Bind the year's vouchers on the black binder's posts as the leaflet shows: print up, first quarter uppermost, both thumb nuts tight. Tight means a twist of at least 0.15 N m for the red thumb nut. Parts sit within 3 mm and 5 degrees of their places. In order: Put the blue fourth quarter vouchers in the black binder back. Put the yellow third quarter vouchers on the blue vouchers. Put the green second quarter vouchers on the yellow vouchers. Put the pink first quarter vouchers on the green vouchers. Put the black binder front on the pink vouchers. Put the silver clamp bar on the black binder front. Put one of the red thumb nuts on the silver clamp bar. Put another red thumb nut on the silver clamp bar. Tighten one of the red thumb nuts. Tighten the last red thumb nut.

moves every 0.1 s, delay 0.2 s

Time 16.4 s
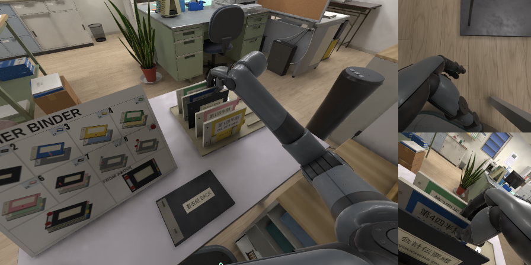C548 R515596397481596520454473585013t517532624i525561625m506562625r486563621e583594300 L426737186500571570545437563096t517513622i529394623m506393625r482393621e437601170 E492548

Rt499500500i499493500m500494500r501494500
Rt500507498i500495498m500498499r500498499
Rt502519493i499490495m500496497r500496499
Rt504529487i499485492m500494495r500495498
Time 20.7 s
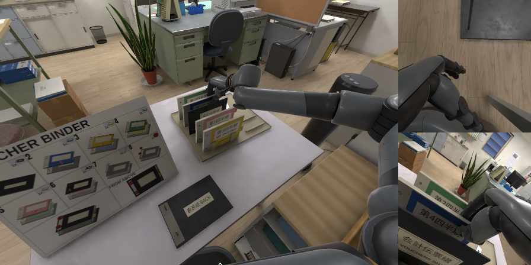C548 R515604397481596520454473585003t517536623i524556625m506556625r487557621e600553304 L426736186501571570545437563096t517513622i529394623m506393625r482393621e437601169 E492548

R500500500
R500491500499501499500
R500478500498501499500
R500460501498501499500
R500450500496500498500e495469502
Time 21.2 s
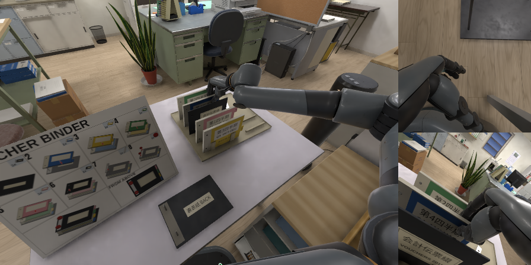C548 R515604397481596519454474585003t517536623i524556625m506556625r487557621e600552304 L426736185500571570545437563096t517513622i529394623m506393625r482393621e437600169 E492548

R499448494494500497500t506528487i499484493
R498451487491501497500
R497457474488502498500
R497460463486502498500
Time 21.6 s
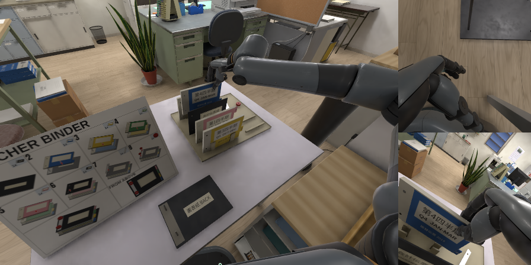C548 R515585396484598514454480587003t518536623i524556625m506555624r487554620e599541304 L425737186500571570545437563096t517513622i529394623m506393625r482393621e437601170 E492548

R497464458484502498500i499482492m500495497r500498499
R496466456483502497500
R495470455482502496500e496480496
R494474453480502496500e494480497
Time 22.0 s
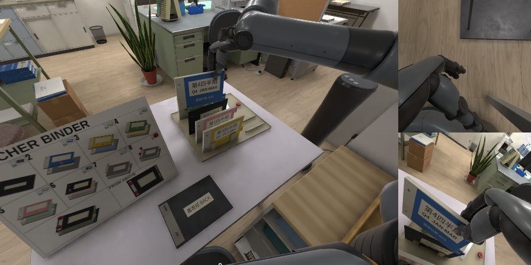C548 R514568381486599494456500590003t519536623i524556625m506555624r487552620e599532302 L425737186500571570545437563096t517513622i529394623m506393625r482393621e437601170 E492548

R493481451479501495500
R492487451479500493500
R491495450478499492500t503529487m500495498r500499500
R491503450477498491500
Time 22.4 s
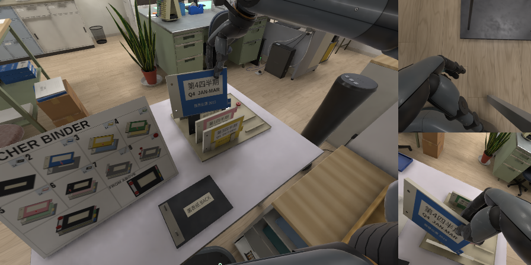C548 R512556359492594467459527587003t519536623i524556625m506555623r487552619e597524300 L426737186500571570545437563096t517513622i529394623m506393625r482393621e437601170 E492548

R490514451477497489500
R489523454477496488500
R489533459478495488500e481506515
R489540465480494489500e480509516
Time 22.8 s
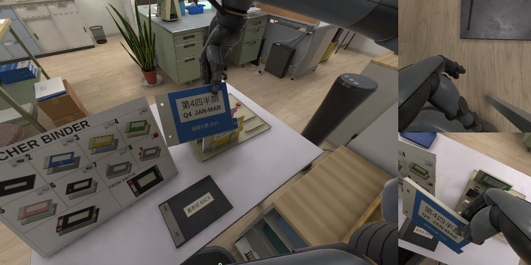C548 R508557336505578438462559571003t518536623i524556625m506555624r487553620e592522303 L425737186500571570545437563096t517513622i529394623m506393625r482393621e437601170 E492548

R489546470482493489500
R490549474484493489500
R490553478485492489500
R491556482487492490500
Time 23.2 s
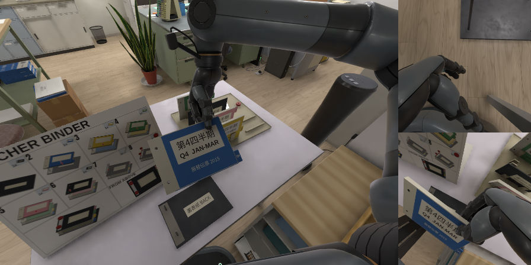C548 R504573319524554419470583547003t518536623i524557625m506555624r487553620e584527310 L425737186500571570545437563096t517513622i529394623m506393625r482393621e437601170 E492548

R491556485488492491500
R492552487490493492500t502528487m500495498e468528512
R495532492494495495500e479516506
R499510497e493506502
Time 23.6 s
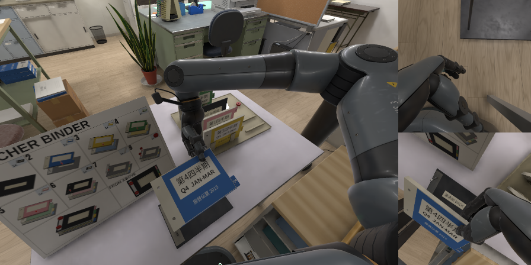C548 R500597310541531414480595525003t518536623i524557625m506555624r487553620e570540318 L426737186500571570545437563096t517513622i529394623m506393625r482393621e437601170 E492548

hold
R501499500
R500501500500501500500
R499508501497503498500
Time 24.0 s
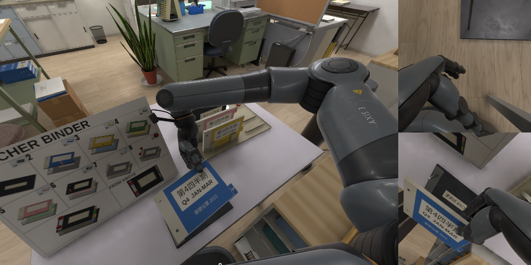C548 R499605308546524415484597519003t518536623i524557625m506555624r487553620e565544320 L425737186500571570545437563096t517513622i529394623m506393625r482393621e437601170 E492548

R500515502493504495500
R501518502493504495500
R500517502494504496500
R500514501496503497500
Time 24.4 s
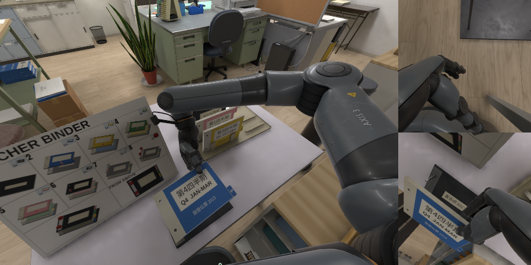C548 R499609308544519412488598515003t518536623i524557625m506555624r487553620e563547320 L425737186500571570545437563096t517513622i529394623m506393625r482393621e437601170 E492548

R500511499
hold
R500501500
hold
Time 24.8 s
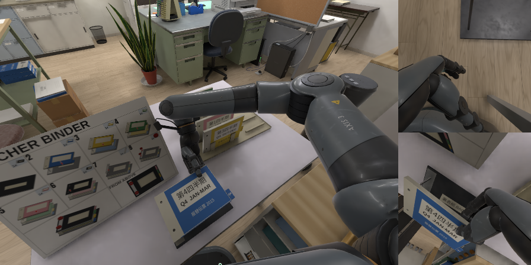C548 R499615309541512409493599510003t518536623i524557625m506555624r487553620e561552320 L426737186500571570545437563096t517513622i529394623m506393625r482393621e437601170 E492548

hold
R501502500499500500500
R501504499499499499500t502528487i498481492m500496499
R500505499499499499500
R500506500
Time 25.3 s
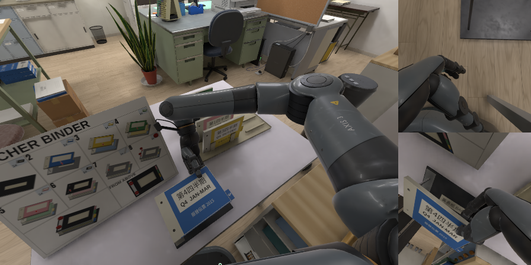C548 R499616309541511409493599509003t518536623i524557625m506555624r487553620e561553320 L426737186500571570545437563096t517513622i529394623m506393625r482393621e437601170 E492548

R501507500
R501508500
hold
hold
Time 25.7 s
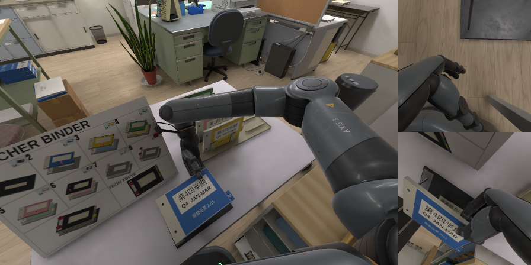C548 R500619309542510410494599509003t518537623i524557625m506555624r487553620e560555320 L426737186500571570545437563096t517513622i529394623m506393625r482393621e437601170 E492548

hold
R500501500501500501500t500515495i499490496m500498499r500499500
R500502500502500501500t501500500i500499500m500499500r500499500
R500501499504499500500t500499500i500501500m500501500r500501500
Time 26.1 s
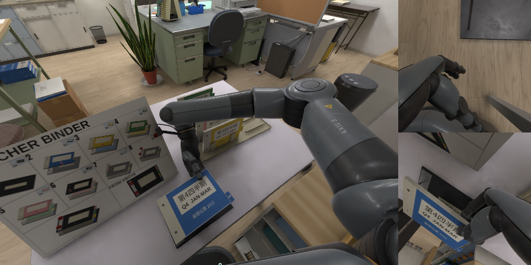C548 R500620309542510410494599509003t518537623i524557625m506555624r487553620e560555320 L426737186500571570545437563096t517513622i529394623m506393625r482393621e437601170 E492548

R500499499507499500500t500499500i500502500m500502500r500502500
R501500498511499501500t500499500i500502500m500503500r500503500
R501501498513498502500t500498500i500503500m500503500r500503500
R501502497514498502500t500492500i501509500m500509500r499507500e507484499
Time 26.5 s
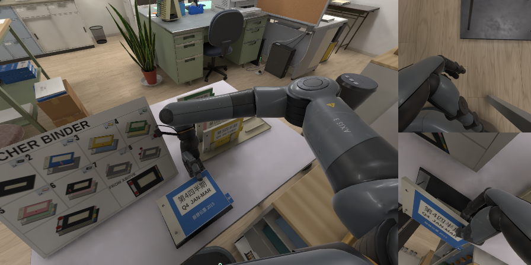C548 R500620308543517411493599515007t518534624i524558625m506557625r487555621e561554320 L426737186500571570545437563096t517513622i529394623m506393625r482393621e437601170 E492548

R502503497514498501500t499490500i501511500m500512500r499515500
R502503497514498501500m500510500r499514500
R502504497514498502500r499513499
R502504498513497502500r499507499
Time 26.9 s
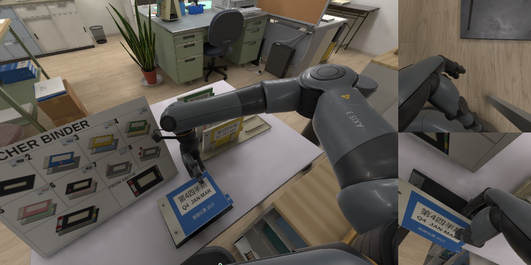C548 R500622308545536418490593535021t518528624i525566625m506565624r486563621e564547320 L426736186500571570545437563096t517513622i529394623m506393625r482393621e437601169 E492548

R503505499511496501500i500500499
R505505500509495501500
R506505501507492501500
R509505503504489501500r500495501
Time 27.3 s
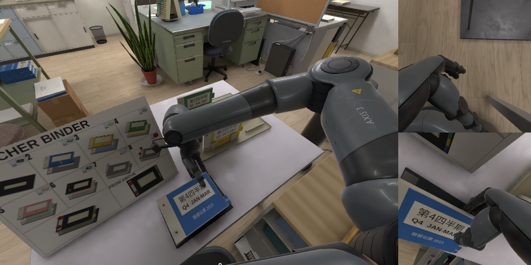C548 R501624307547551428486584552030t517523624i526570625m506570625r485577620e566544319 L425736186500571570545437563096t517513622i529394623m506393625r482393621e437601169 E492548

R512506505501487500500r501494501
R513504506500486500500m500499500
R513502507500486500500
R513501508500486500500
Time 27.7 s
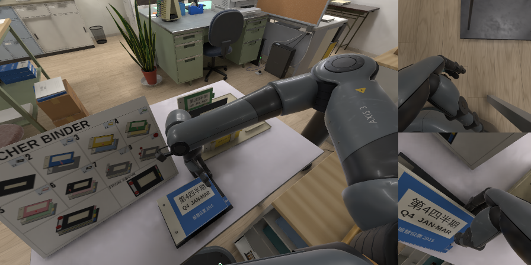C548 R505627309557557440477581555031t517523624i526570624m506571625r485573621e568543319 L426736186500571570545437563096t517513622i529394623m506393625r482393621e437601169 E492548

R512500509500486500500
R509500512499487500500e502494499
R506499514499490500500e498496500
R502496514500494500500i500499501m500501500
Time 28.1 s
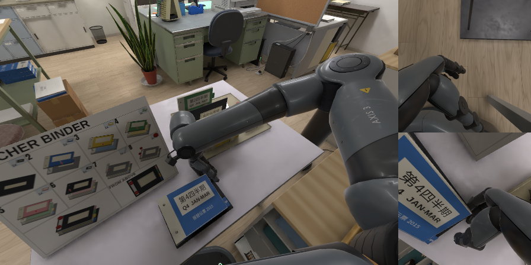C548 R511627313568557454466580549030t517523624i526570624m506569624r485571621e570542318 L426736186500571570545437563096t517513622i529394623m506393625r482393621e437601170 E492548

R500493511
R500494506
hold
Ri500500499
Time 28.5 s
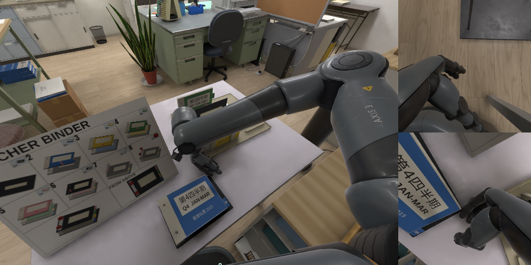C548 R513626319572557461461581544030t517523624i526570625m506570625r485571621e570541318 L425737186500571570545437563096t517513622i529394623m506393625r482393621e437601170 E492548

hold
hold
R500500500
hold
R500501500
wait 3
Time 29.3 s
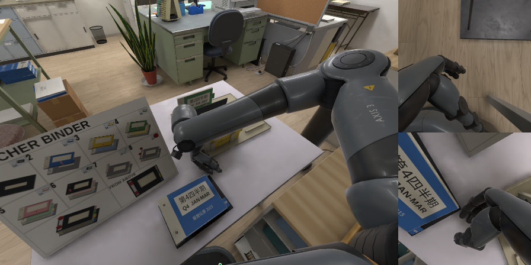C548 R513626319572557461461580545030t517523624i526570624m506570625r485571621e570541318 L426737186500571570545437563096t517513622i529394623m506393625r482393621e437601170 E492548

R500489500
R500478500
R499474500
R498476498
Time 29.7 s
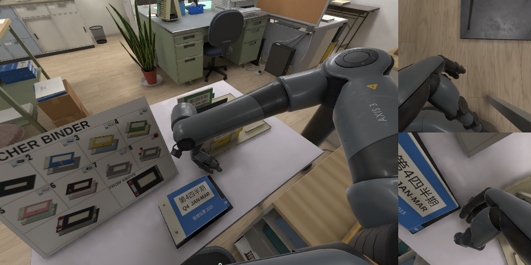C548 R513623319572557461461580545030t517523624i526570624m506570625r485571621e571540318 L426737186500571570545437563096t517513622i529394623m506393625r482393621e437601170 E492548

R494484492
R489492485
R486497481
R485499480
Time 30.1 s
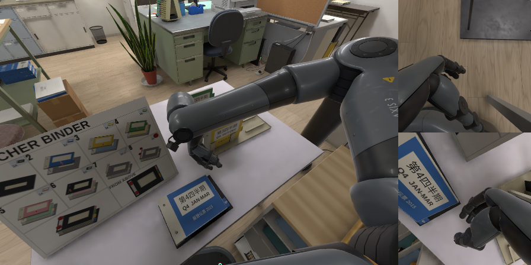C548 R511614317572557461461580545030t517523624i526570624m506570625r485571621e572535317 L425737186500571570545437563096t517513622i529394623m506393625r482393621e437601170 E492548

R484500479
R484500479e483497502
R484500480e482497502
R485500479500500500500
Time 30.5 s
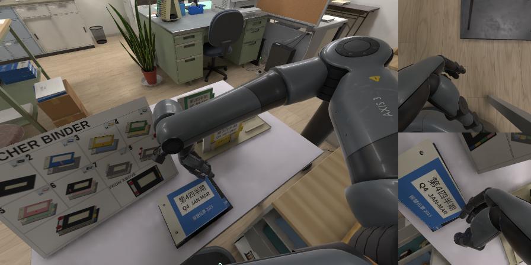C548 R504614308572557461461581544030t517523624i526570624m506570625r485571621e566536318 L426737186500571570545437563096t517513622i529394623m506393625r482393621e437601170 E492548

R485500479
R484500479
R484500480
R485500480
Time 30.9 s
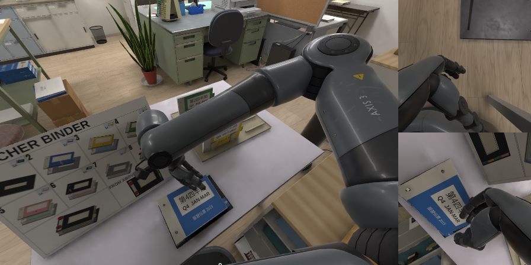C548 R497613298573557461461581544030t517523624i526570624m506570625r485571621e558535319 L425737186500571570545437563096t517513622i529394623m506393625r482393621e437601170 E492548

R485500479
R485500480
R489502485
R493505491
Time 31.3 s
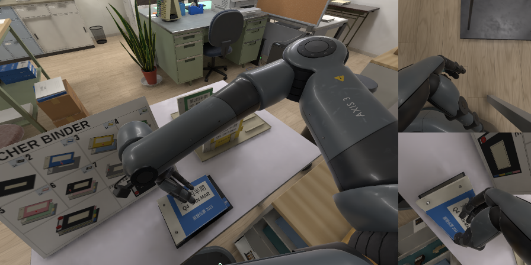C548 R490613289573557461461581544030t517523624i526570624m506570625r485571621e550536319 L425737186500571570545437563096t517513622i529394623m506393625r482393621e437601170 E492548

R497507497
R500509500
R501509500
R500509500
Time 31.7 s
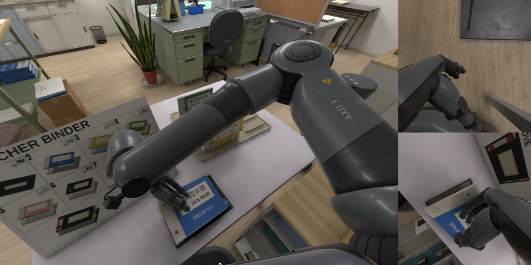C548 R488616286573557461461581544030t517523624i526570624m506570625r485571621e545538319 L426737186500571570545437563096t517513622i529394623m506393625r482393621e437601170 E492548

R500509500
R500509500
R500508500
R500508500
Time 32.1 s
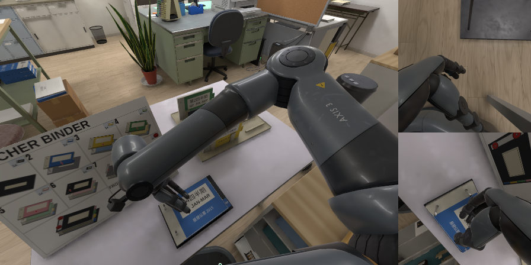C548 R488620286573556461461581544030t517523624i526570624m506570625r485571621e545540320 L426737186500571570545437563096t517513622i529394623m506393625r482393621e437601170 E492548

R500508500
R500507500
R500501500
R500492500
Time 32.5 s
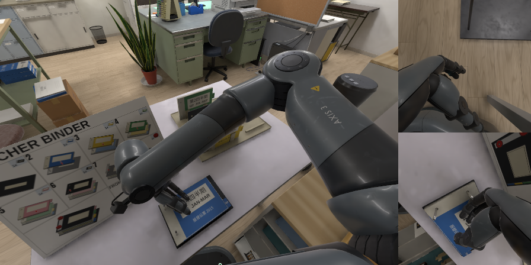C548 R488624286573556461461581544030t517523624i526570624m506570625r485571621e544542320 L426737186500571570545437563096t517513622i529394623m506393625r482393621e437601170 E492548

R500484500
R501480500
R502481502
R504484506
